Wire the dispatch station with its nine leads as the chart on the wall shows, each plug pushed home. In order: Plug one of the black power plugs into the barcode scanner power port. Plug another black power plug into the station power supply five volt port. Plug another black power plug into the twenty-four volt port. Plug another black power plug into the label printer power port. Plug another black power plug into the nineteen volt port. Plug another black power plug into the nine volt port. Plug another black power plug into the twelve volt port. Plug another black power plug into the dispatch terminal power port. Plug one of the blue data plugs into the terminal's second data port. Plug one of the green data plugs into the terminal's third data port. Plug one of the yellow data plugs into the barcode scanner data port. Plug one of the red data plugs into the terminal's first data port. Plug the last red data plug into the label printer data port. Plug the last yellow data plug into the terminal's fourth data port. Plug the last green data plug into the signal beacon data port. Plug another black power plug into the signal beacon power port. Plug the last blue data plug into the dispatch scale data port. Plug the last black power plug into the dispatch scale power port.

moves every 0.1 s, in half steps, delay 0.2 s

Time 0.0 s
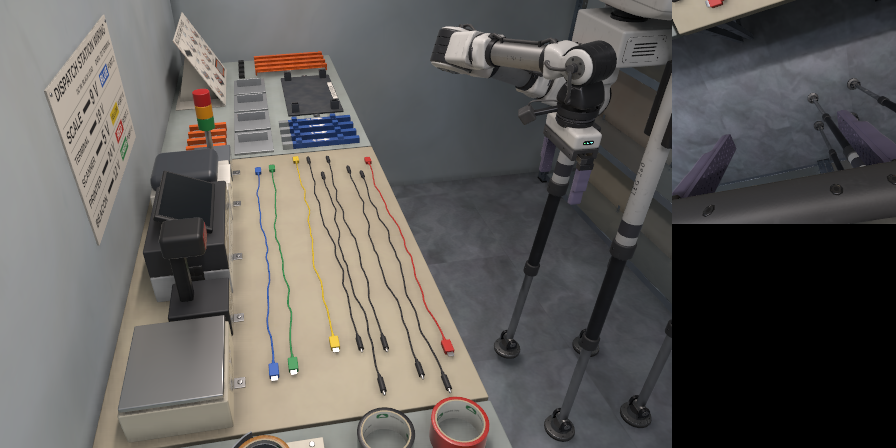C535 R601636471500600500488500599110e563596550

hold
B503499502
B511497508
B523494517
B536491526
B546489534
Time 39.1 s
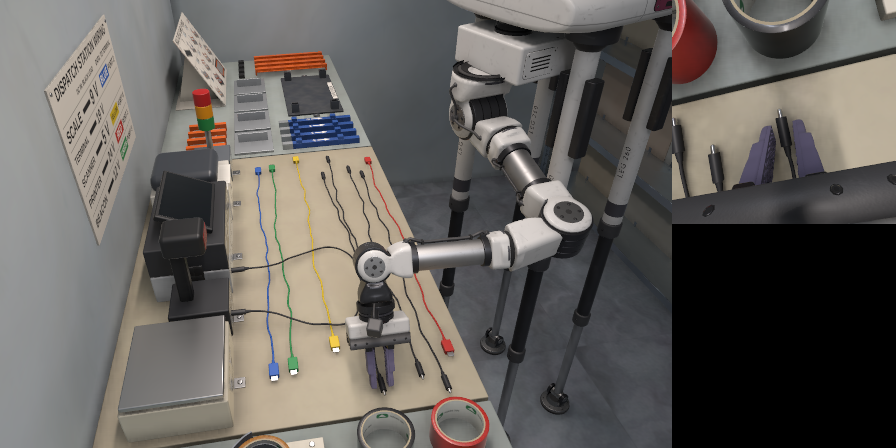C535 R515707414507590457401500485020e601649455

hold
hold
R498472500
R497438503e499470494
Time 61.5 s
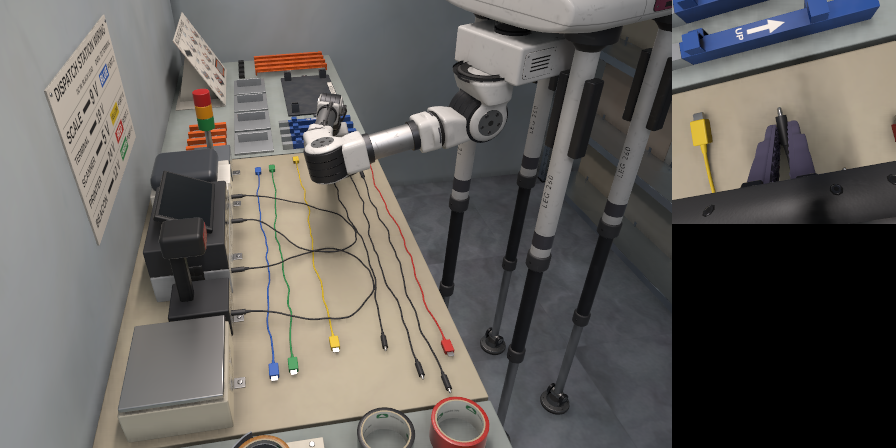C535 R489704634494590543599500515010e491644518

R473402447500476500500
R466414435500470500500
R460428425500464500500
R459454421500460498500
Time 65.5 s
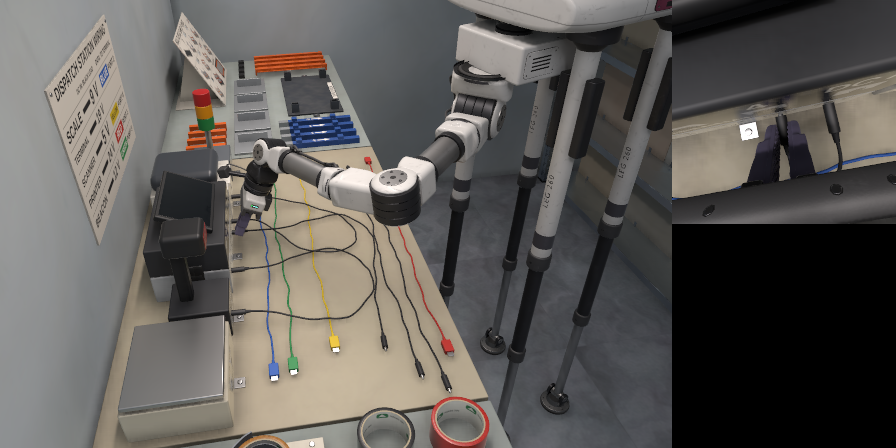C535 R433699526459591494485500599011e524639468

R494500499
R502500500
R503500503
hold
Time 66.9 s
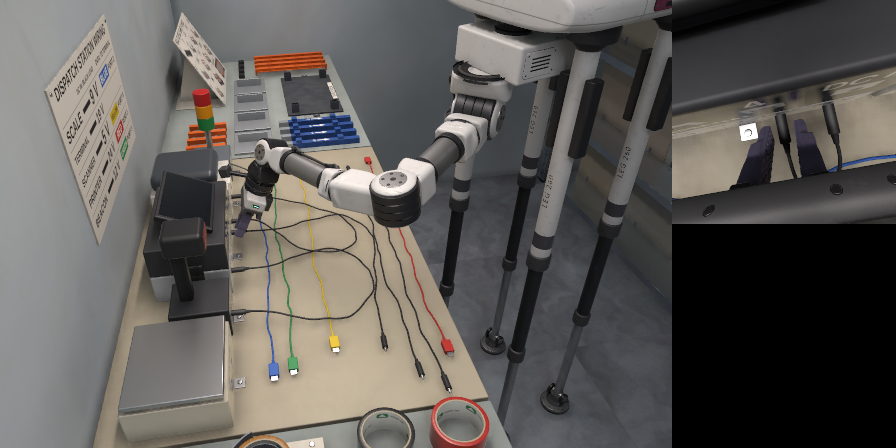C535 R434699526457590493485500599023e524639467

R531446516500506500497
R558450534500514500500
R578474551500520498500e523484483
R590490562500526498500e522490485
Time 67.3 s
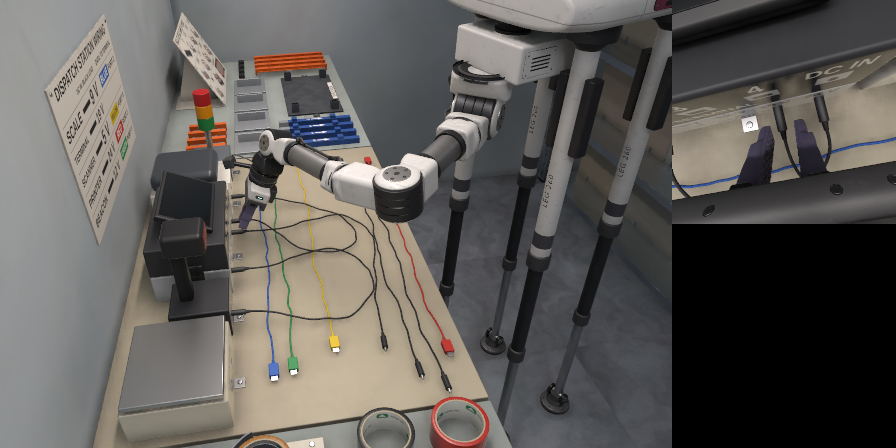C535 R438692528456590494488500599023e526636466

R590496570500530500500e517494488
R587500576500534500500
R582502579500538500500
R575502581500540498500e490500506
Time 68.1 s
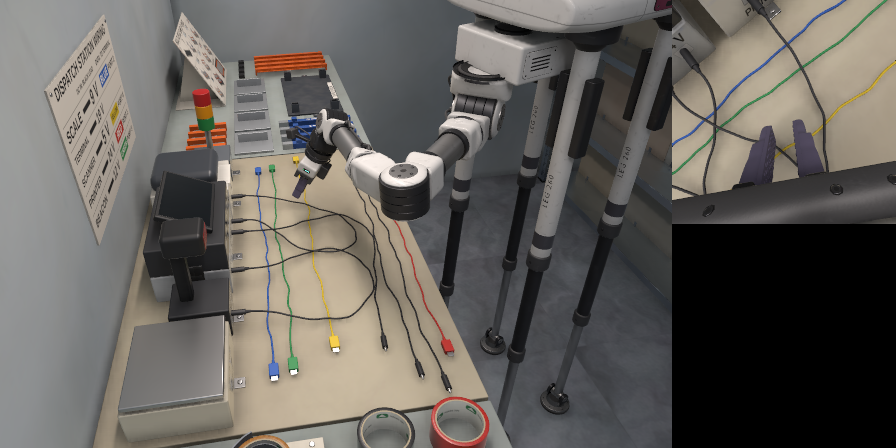C535 R470690556459590513531500595020e528633464

R558500577500540500500e462498530
R558500577500538498500e460500530
R560500578500538498500e457502535
R560500578500540500500e453500542
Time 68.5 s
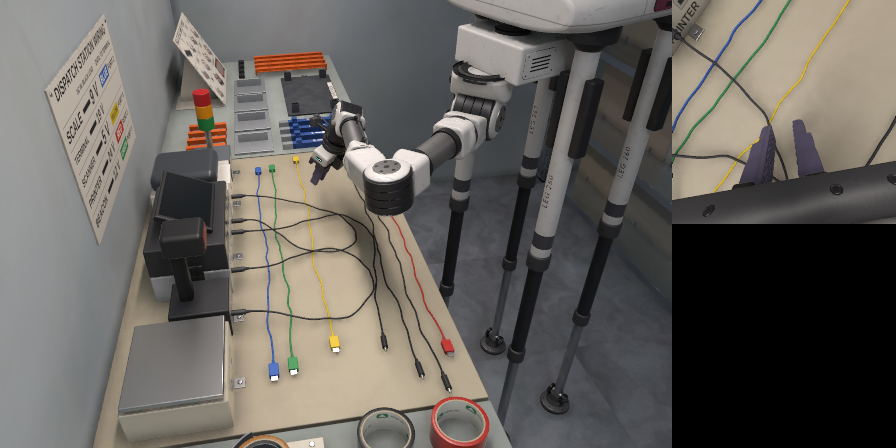C535 R484690574465590525559501581020e521634469

R560502578500540500500e451502550
R556500577500538500500e451504552
R554502576502538500500e453502559
R548508575500540498500
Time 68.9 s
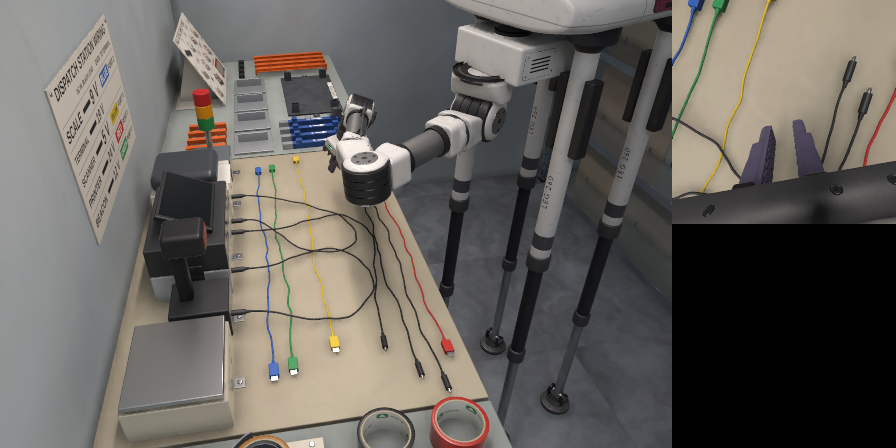C535 R496690591474590534579500561020e511634478

R538510573500540498500
R525514569500538500500
R515520567500538500500
R502524560500536500500
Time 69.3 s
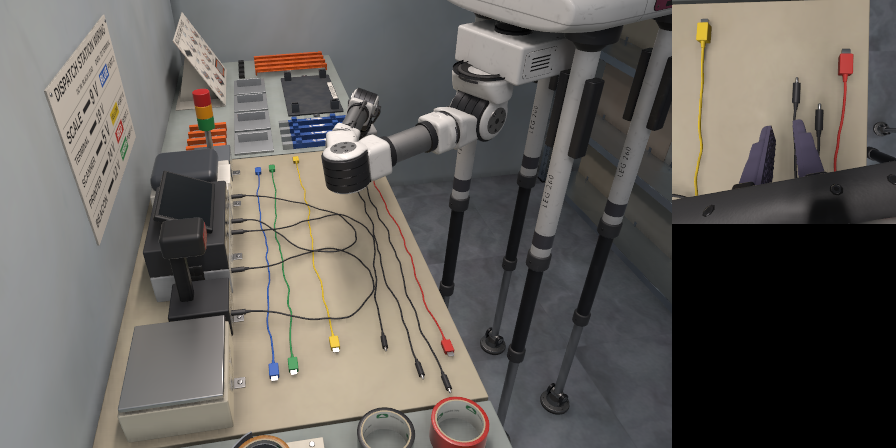C535 R505692606484590540593500537020e501635491

R490526551502532500500
R489518528502518500500
hold
R500500500500500500500
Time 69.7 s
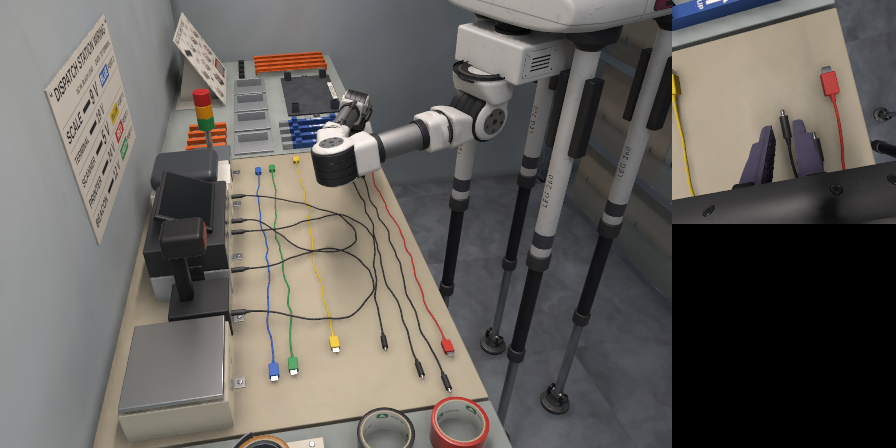C535 R505697618494590543599500513020e496638502

hold
R500502500
R500520498500498500500e500504498
R501538496500496500500e503518497
R499540496e504522499
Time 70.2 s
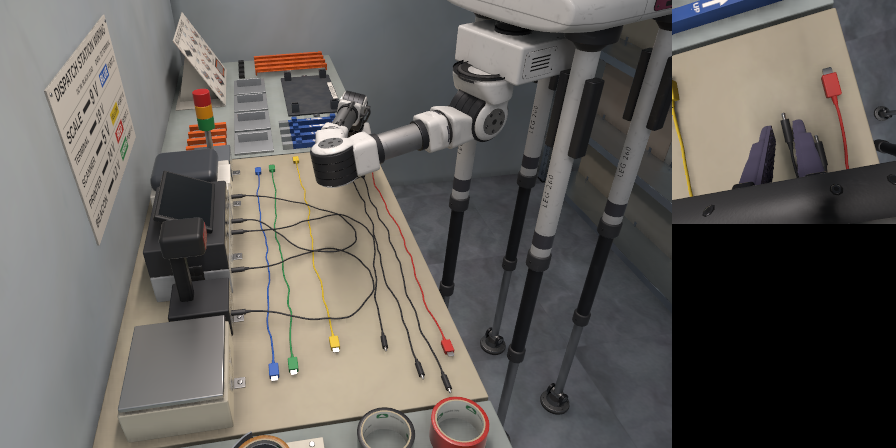C535 R505697618495590543599500513020e495638503

R499534498e503518495
R500528498e502514499
R502524500e502516500
R500516500e502512500
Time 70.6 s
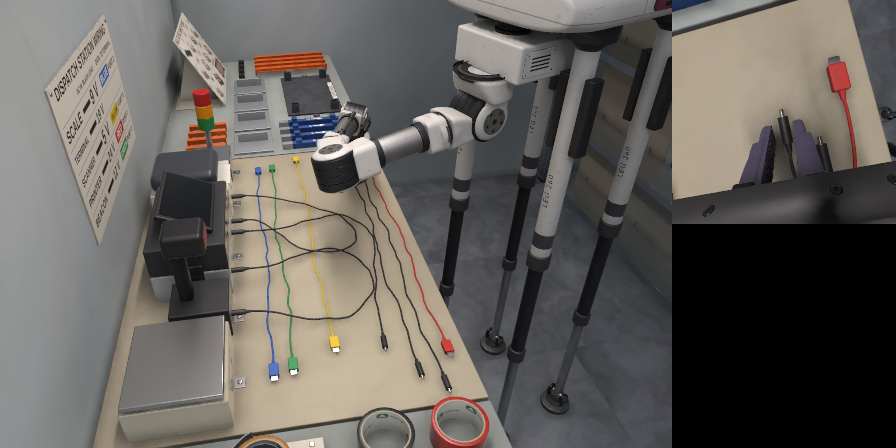C535 R505704617494590543599500514020e496642503

Re500502498
hold
R500504500500498500480
hold
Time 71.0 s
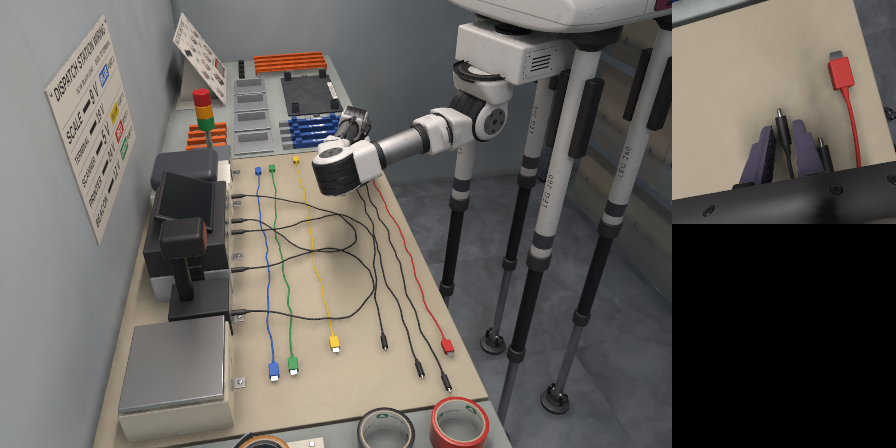C535 R505707617494590543599500514020e496644503

R500504500500500500500
hold
hold
hold
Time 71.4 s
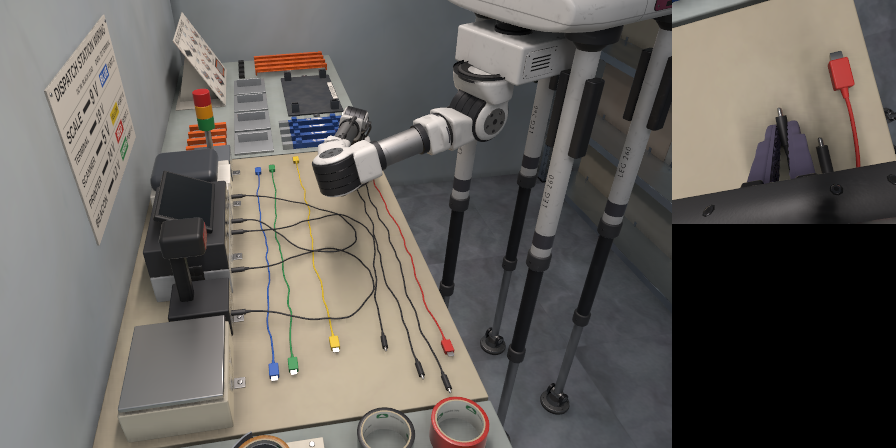C535 R505707617494590543599500515010e497644503

R498472500
R497438497500498500500
R493412488500494500500e499446485
R487406476500490500500e506442475
R480404464500484500500e514444464
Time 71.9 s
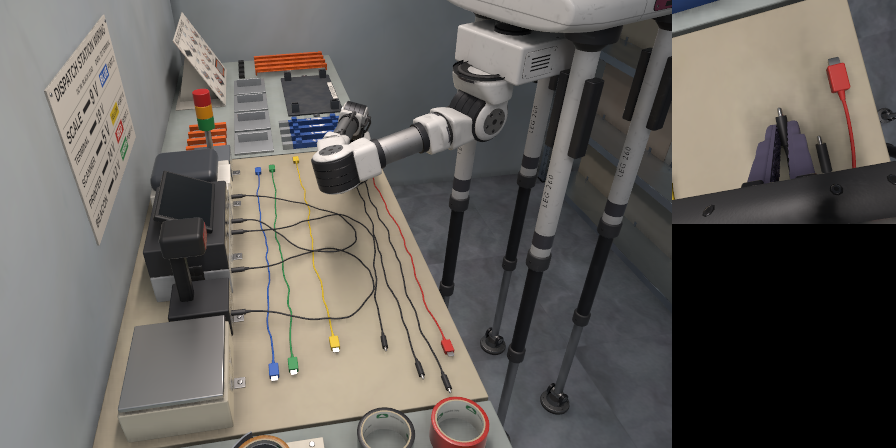C535 R505702617493590543599500515010e496641502

R472406452500480500500e523448454
R465414440500474500500
R458424433500470500500
R452446423500466500500e548468437
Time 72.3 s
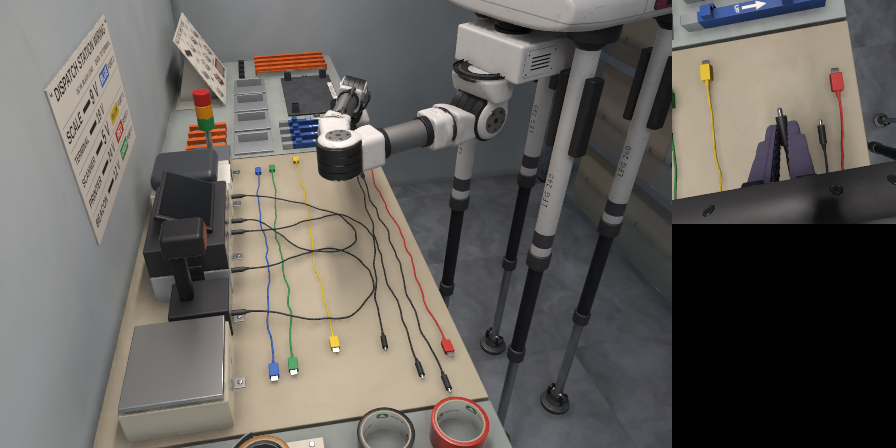C535 R501682610489590542597500526010e499629495

R448470416500462500500e555478433
R449492412500462500500e556496437
R449506412500462500500e554506443
R449518412500460500500e556506445
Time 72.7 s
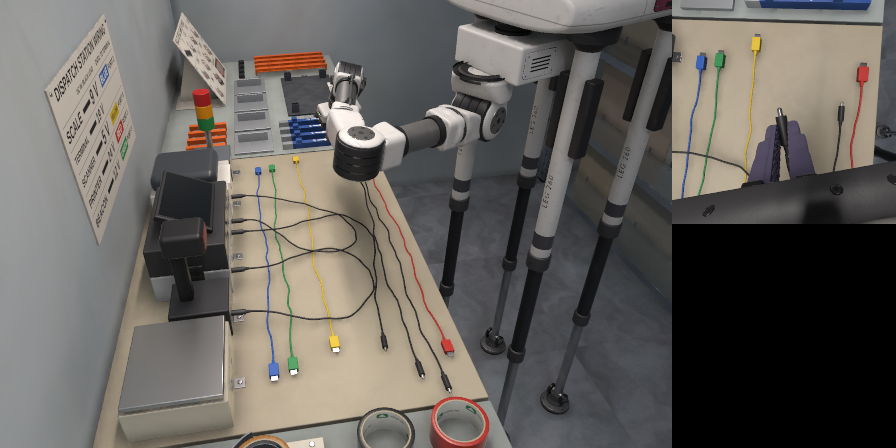C535 R491670595479590538588500548010e509623481

R447522412500460500500e554510453
R447522412500462500500e553508457
R447522410500462500500
R449522410498460500500
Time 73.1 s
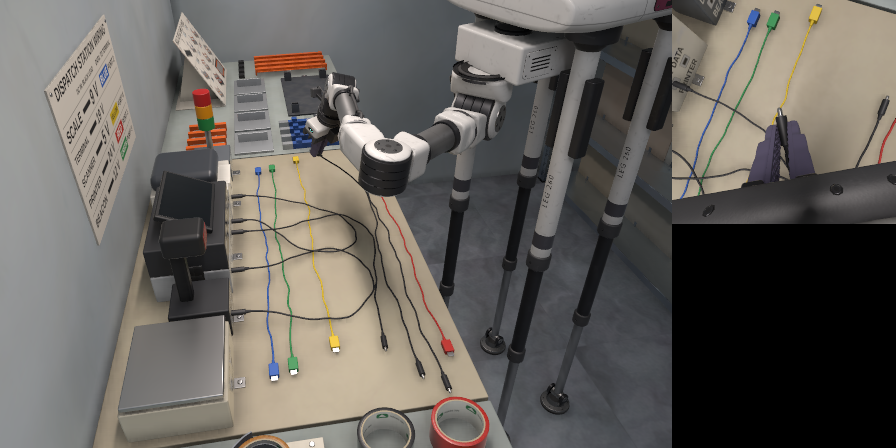C535 R482672579470590533573500568010e521624470

R451522411498460500500
R449522412500462502500e538506478
R449522412500462502500
R449522410500462500500
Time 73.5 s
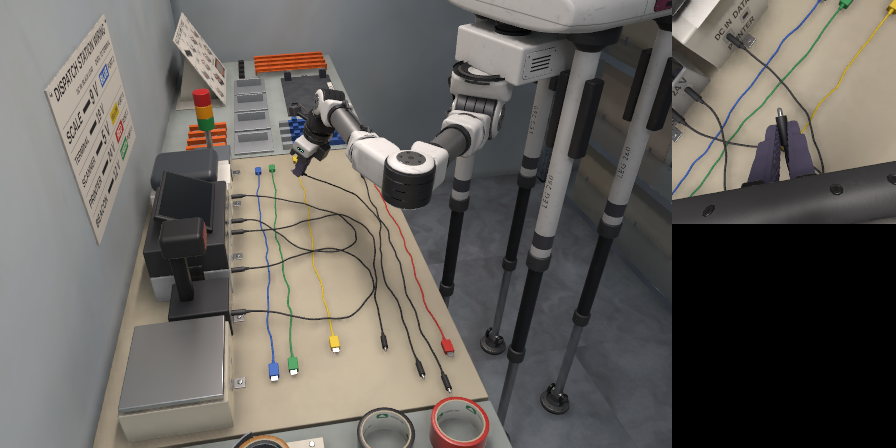C535 R470677558462590521548500587010e530627463

R451524411500460500500
R451528411500460500500
R453530413500462500500
R456532416498464500500e509506496
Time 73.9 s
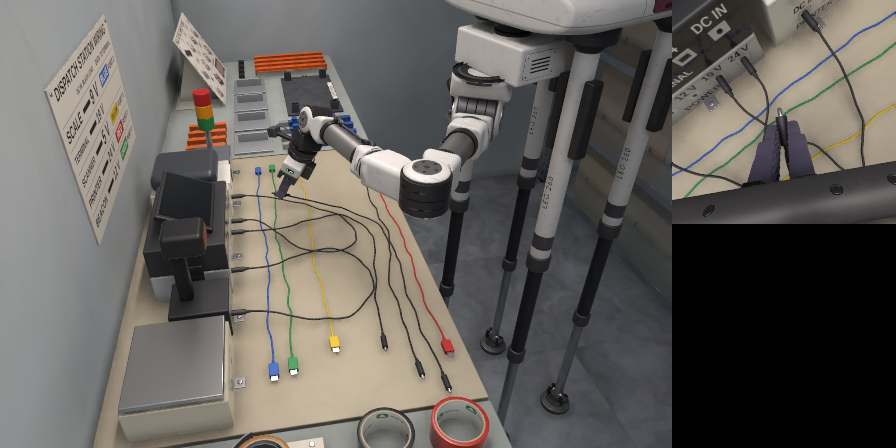C535 R459682539457590510523500597010e537629459

R459534421498466501500e507508497
R463534432500470502500e502512500
R470532444500476500500
R481518467500486500500
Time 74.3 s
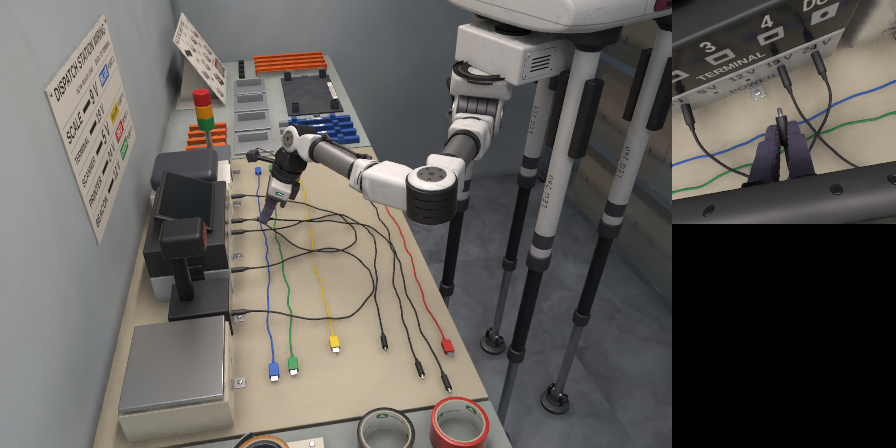C535 R451688523456590500499500600010e540632458

R493506488
hold
hold
hold
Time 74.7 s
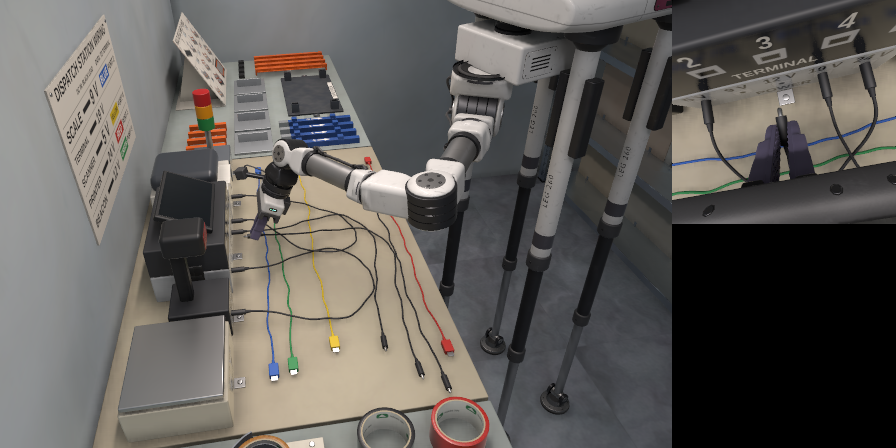C535 R446693514457590494485500599010e540635458

R500508482
R499516461
R495522452
R492522455498498500500
R485518468e502500499
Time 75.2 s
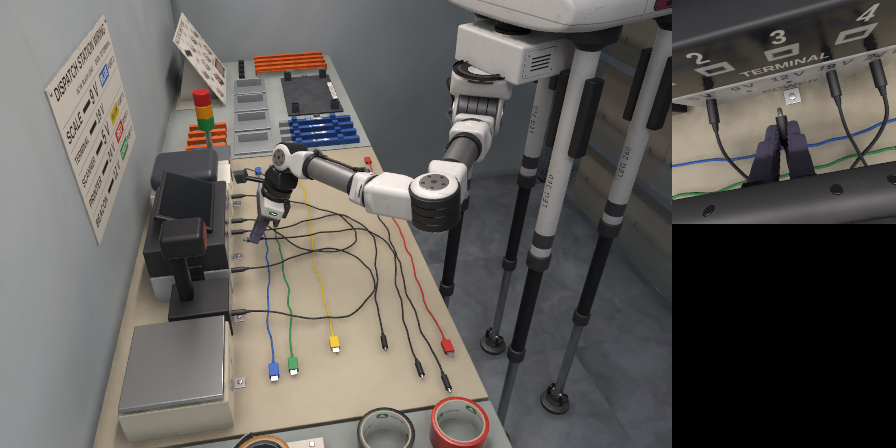C535 R446694511456590493485500599010e542636457

R479514477
R476508488
R477502495
R476498496
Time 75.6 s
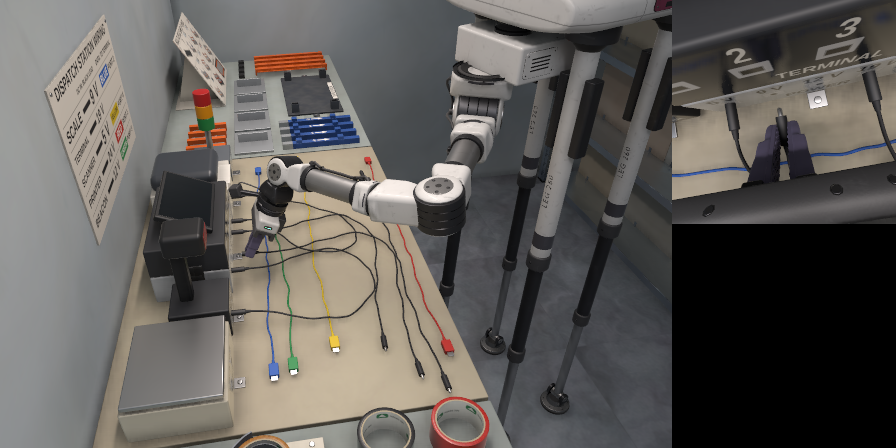C535 R443698503457590492484501599010e543637456

R476498496
R478500497
R476500496
R480500497
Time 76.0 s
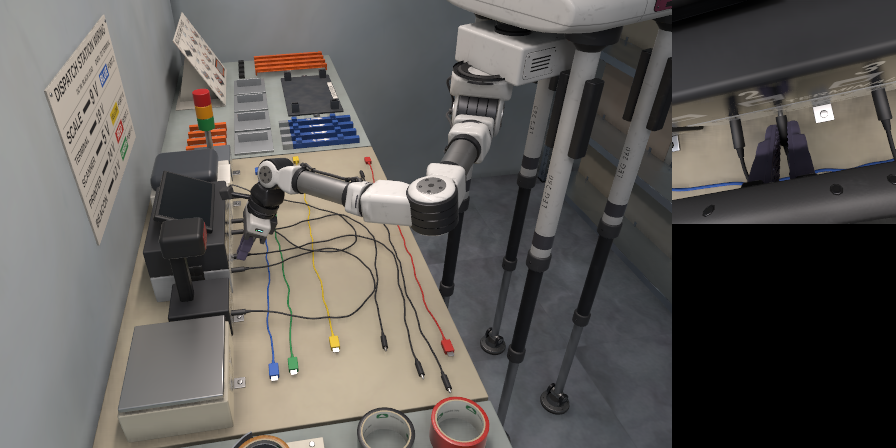C535 R438699502457590492484501599010e540637458

hold
hold
R494498501
R501498502
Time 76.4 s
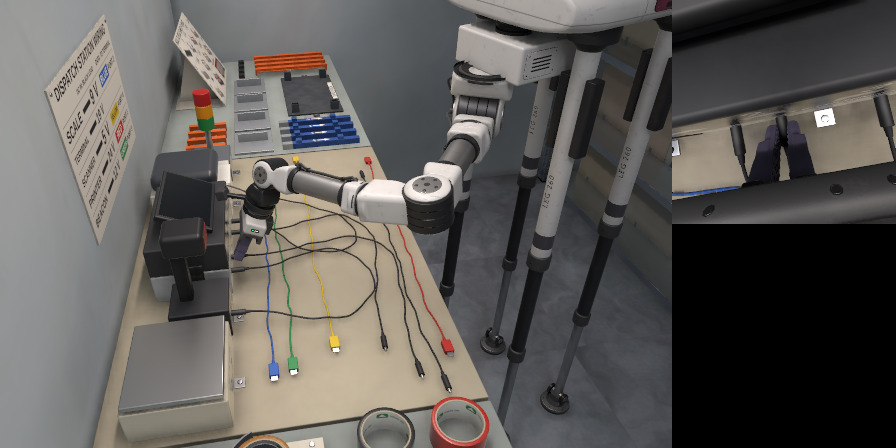C535 R437699501459591493484501599010e538637459

R503498503
hold
hold
R500498500500500500500
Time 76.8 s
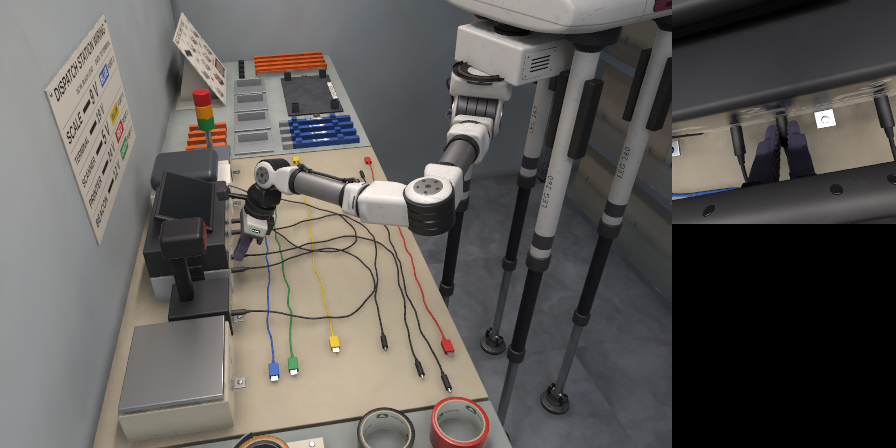C535 R437699501457590492484501599010e539638458

hold
hold
hold
R502498500500500500513
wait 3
R500500500
hold
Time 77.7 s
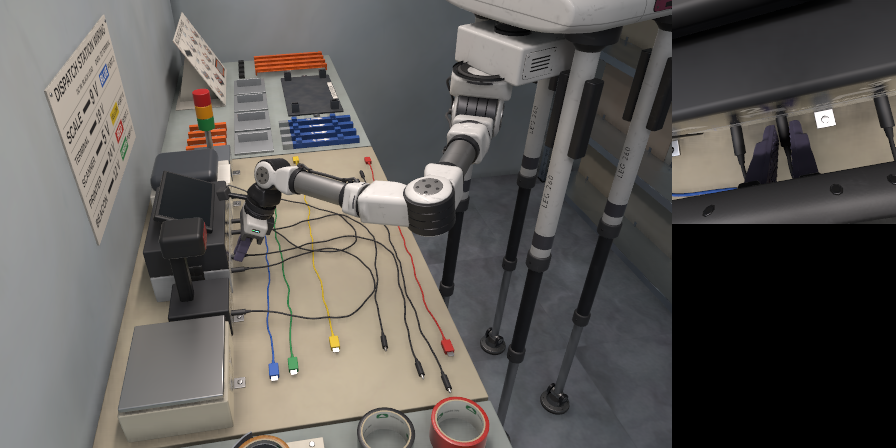C535 R437699501457590492484501599014e539638458

hold
hold
R518472500
R540446497502496500500
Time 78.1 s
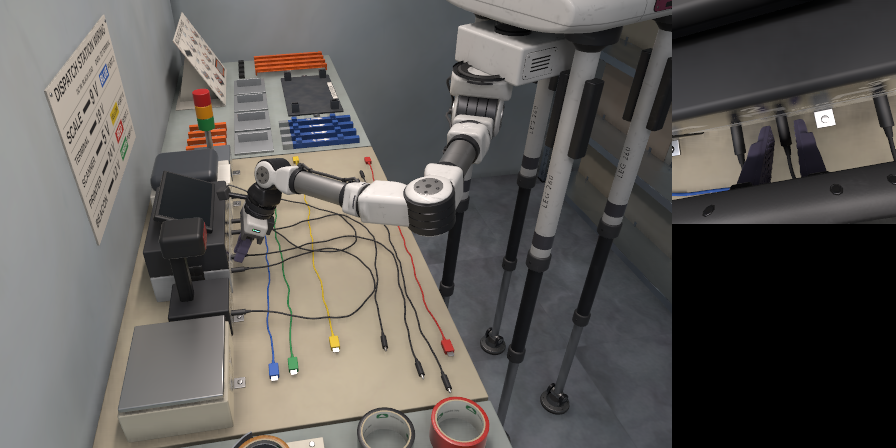C535 R437699501457590492484501599023e539638458

R570448483500488502500e557470474
R595472473500482500500e581482470
R608490461500478500500e595490471
R609496454502474499500e600494476
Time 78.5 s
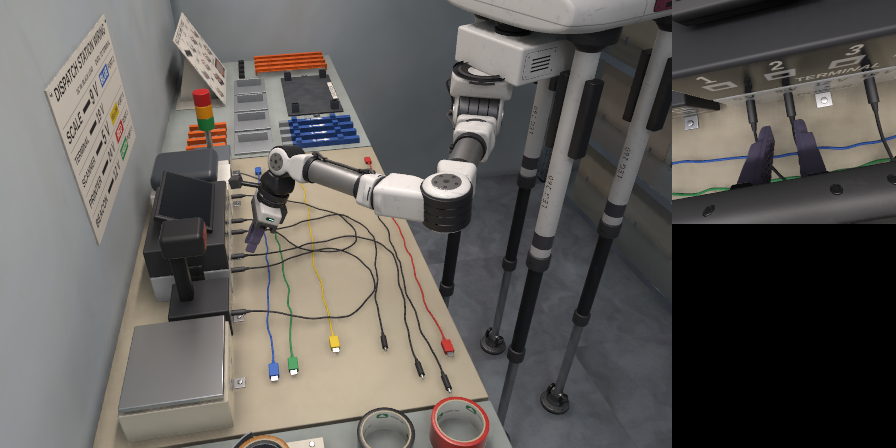C535 R447690499457589490479501598023e546634455

R607502445500470498500e603496481
R603500438500468498500e606498488
R600502431500464500500e604498496
R597502426500462500500e607496500
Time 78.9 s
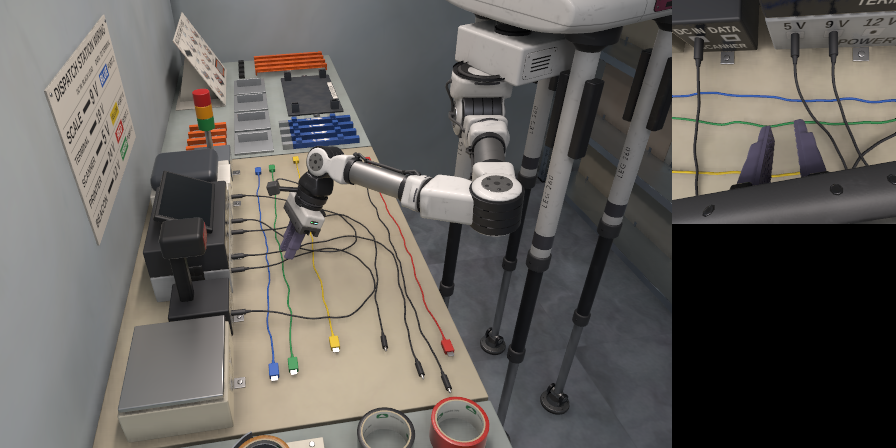C535 R469689489459590482461500592023e566632450

R594502423500462498500e601498507
R592498423500462498500e600498513
R594500423500462498500e598494519
R594500423500460500500e597496525
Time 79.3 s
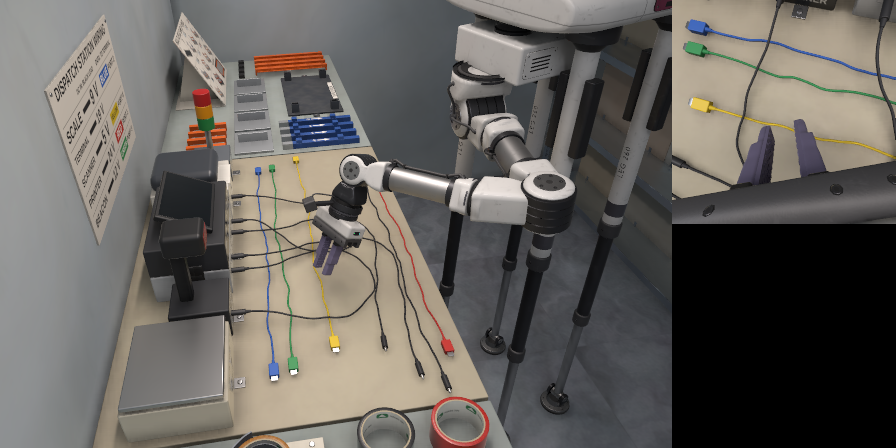C535 R489689474466590472438500578023e589632450

R592500421500460500500e592496530
R592500421500462500500e586494535
R594502421500462498500e584492536
R594500423500460498500
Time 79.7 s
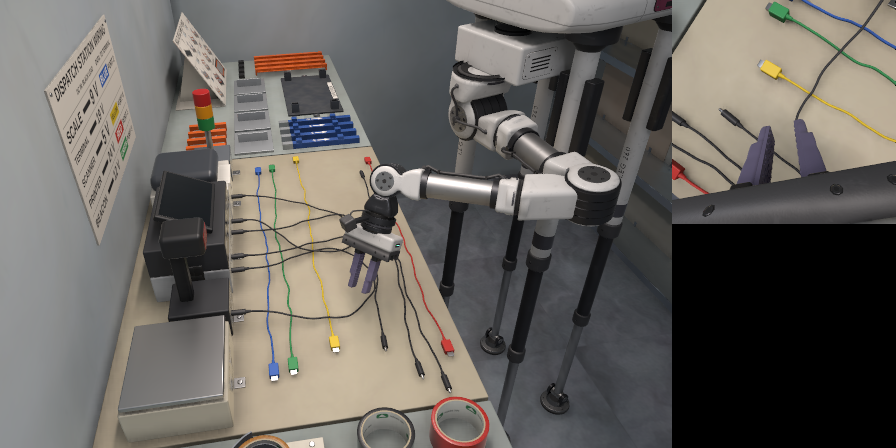C535 R506689460473590465420500560023e609631455

R594500423500460500500
R592498423500462500500e563494539
R588504422500460500500
R580508420500460500500
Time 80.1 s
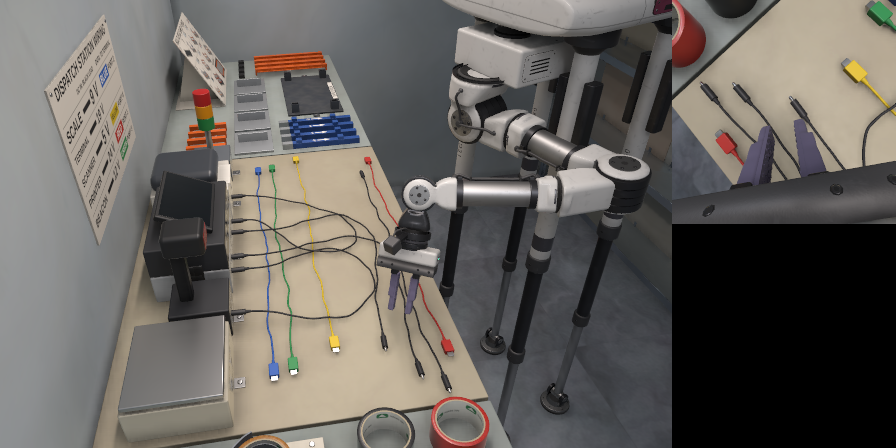C535 R528690442485590459405500533023e626631463

R564516418500460498500e518510512
R548522417499462498500e497506497
R524528423498466500500e479512485
R505532435500472500500e470522479
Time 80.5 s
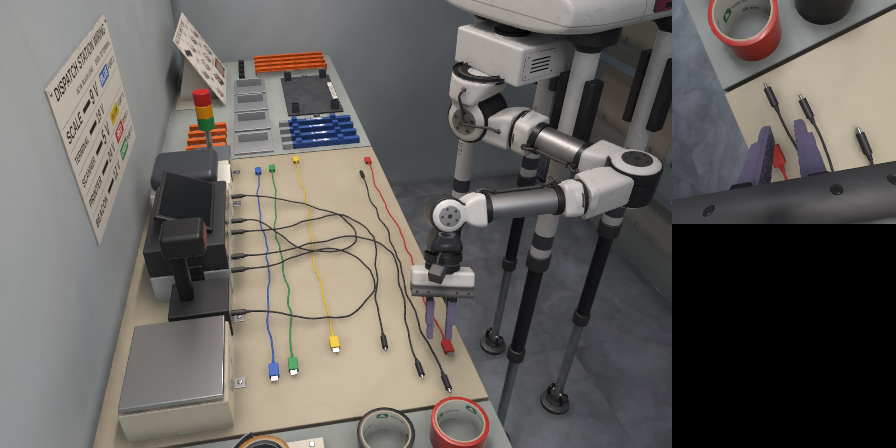C535 R544691425498590457400500505023e634632469

R497520462500482500500e472512481
R497508487
hold
hold
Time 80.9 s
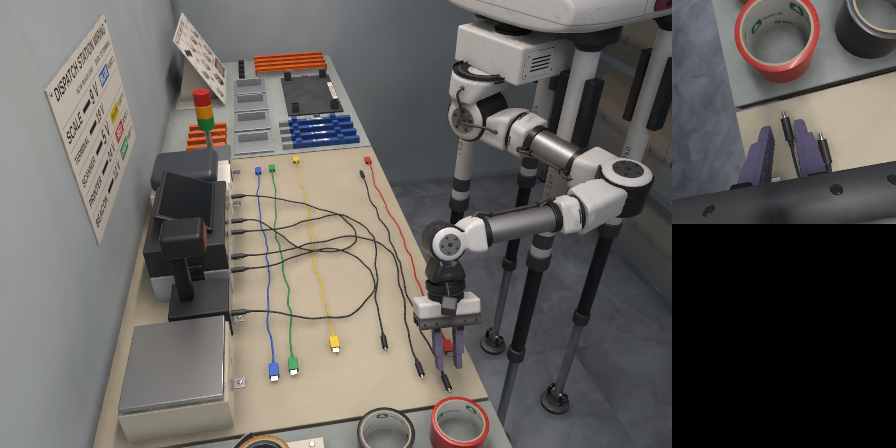C535 R545697414505590457401500488023e629635466

hold
hold
hold
R498500500
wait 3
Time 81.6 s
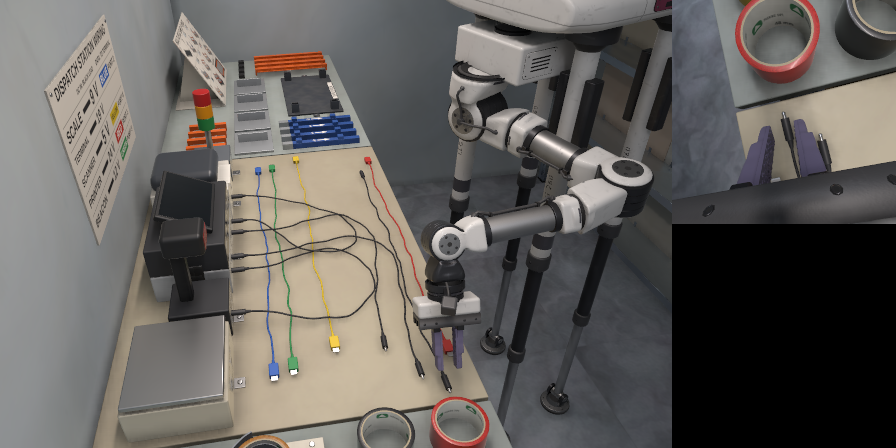C535 R545697414505590457401500488023e629635465

R500520502500498500500
R500540502500494500500
R500544502
R500534502
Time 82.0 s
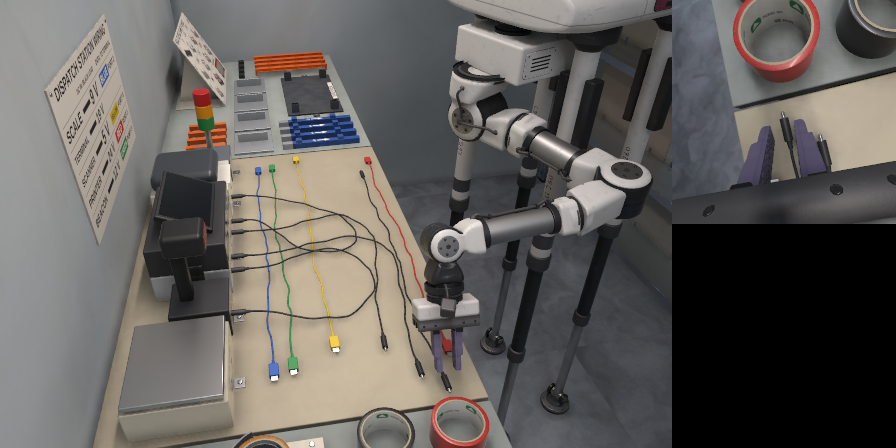C535 R545699414506590457401500487023e628635465

R500528502
R500526500
R500516500
R500506500
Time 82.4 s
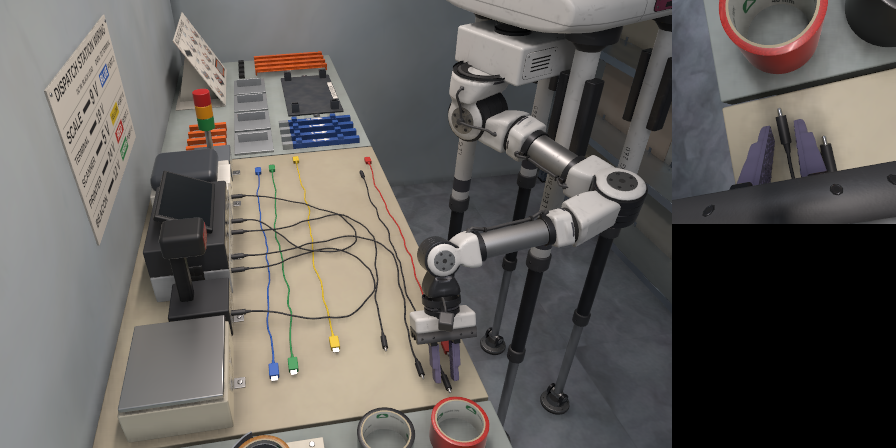C535 R545706414507590457401500485023e628640465

hold
R500504500500500500477
hold
hold
hold
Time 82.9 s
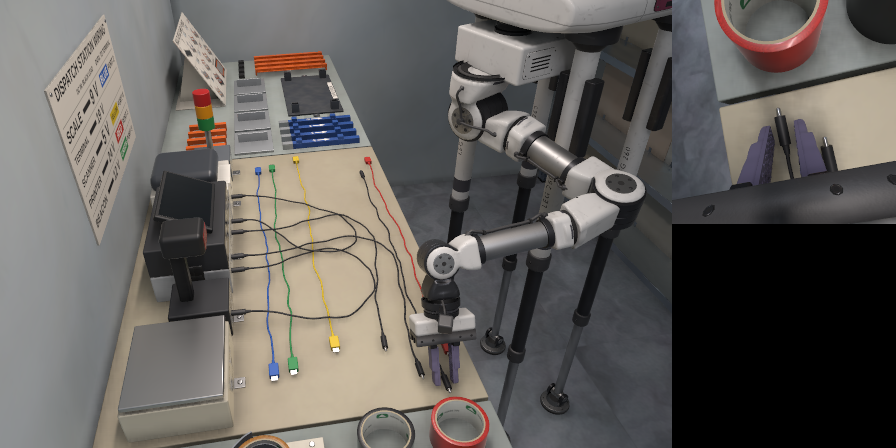C535 R545707414507590457401500485023e627641465

hold
hold
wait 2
R498472500e502480499
R498438501e501460496
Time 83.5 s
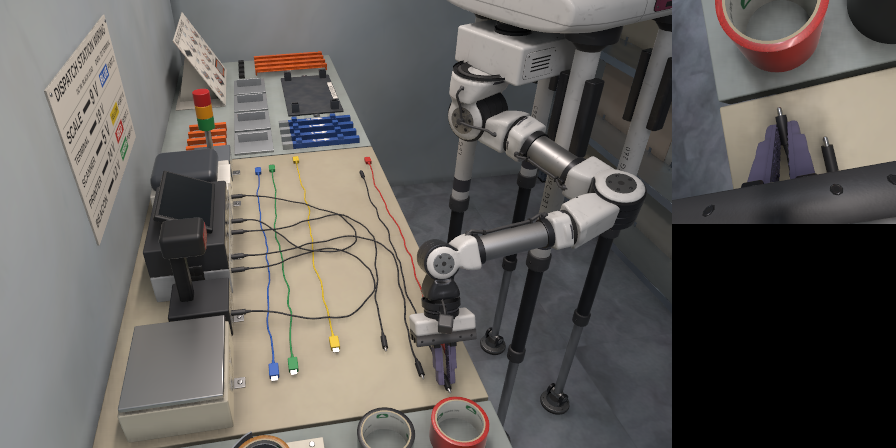C535 R545707414507590457401500485010e627641465

R490410508500504500500e503452497
R479404518500510500500e499452496
R466402529500516500500e494450492
R456404537500520500500
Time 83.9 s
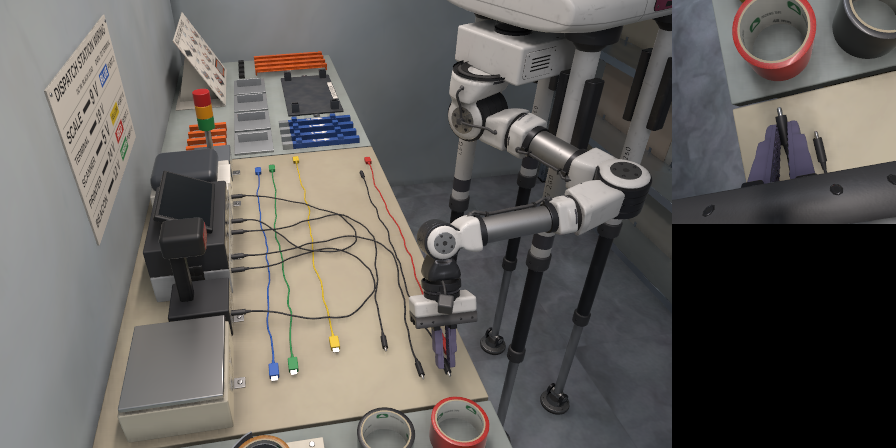C535 R544697415506590457401500486010e628635465

R444410545500526500500
R435424550500530498500e469460483
R426448561500534498500e459464480
R419470567500538500500e456478479
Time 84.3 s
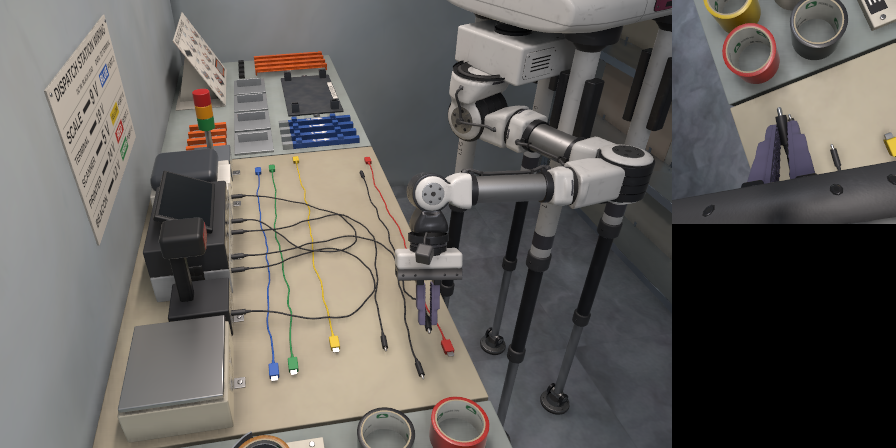C535 R536677422500590456400500500010e625626463

R416494571500538500500e450496476
R414508570500540500500e449506474
R413518572500540500500e440510474
R413522572501540502500e442514476
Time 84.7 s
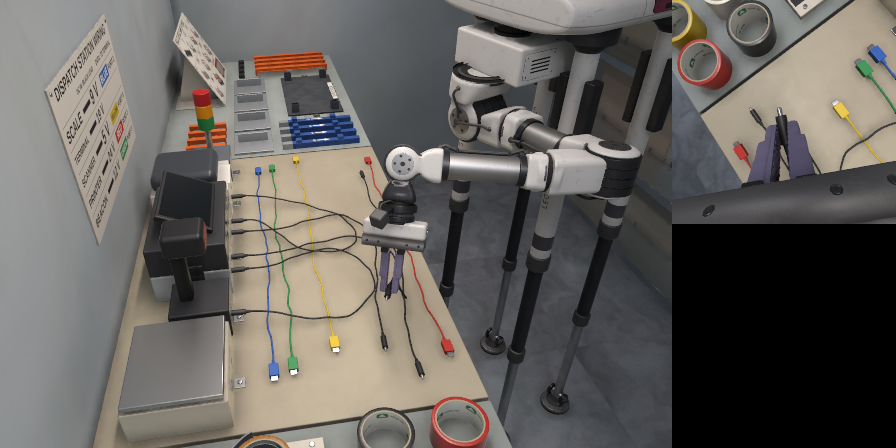C535 R519669436489590457403501526010e616621458

R415524573501540502500e435514479
R415522573500540500500e433512478
R415522573500538500500e426510481
R415522573500538500500
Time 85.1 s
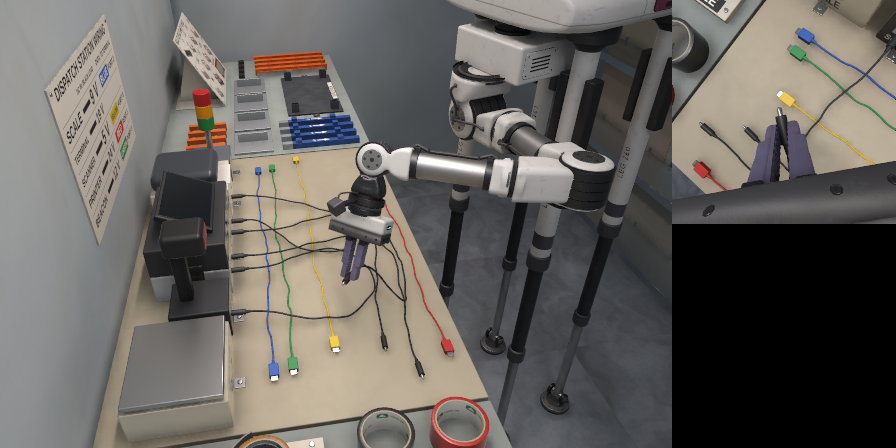C535 R501673451477590463415500552010e604623453

R415522573500540500500
R417522573500540502500e422516492
R417522573500540502500e421510496
R417524575500540500500e416516499
